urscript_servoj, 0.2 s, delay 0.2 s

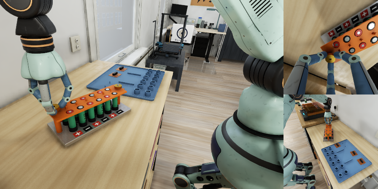R joints -26 31 78 -5 62 -160, 500 250 102, 0 0 -100, -99 -14 0, 22, tips 0 -19 147, 15 9 146, -18 10 147. Torso joints 201. Base. Camera 168 508 353, 28 -83 -49, -93 -35 6
servoj([-0.4602, 0.5430, 1.3643, -0.0919, 1.0776, -2.7868])
rq_move(215)
set_thumb([0.000, -0.019, 0.147])
set_index([0.015, 0.009, 0.146])
set_middle([-0.018, 0.010, 0.147])
set_torso([0.201])
set_base([0.000, 0.000, 0.0000])

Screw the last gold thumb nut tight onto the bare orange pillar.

servoj([-0.4596, 0.5466, 1.3706, -0.0922, 1.0665, -2.7863])
rq_move(242)
set_thumb([0.000, -0.011, 0.143])
set_index([0.006, 0.003, 0.141])
set_middle([-0.006, 0.003, 0.141])
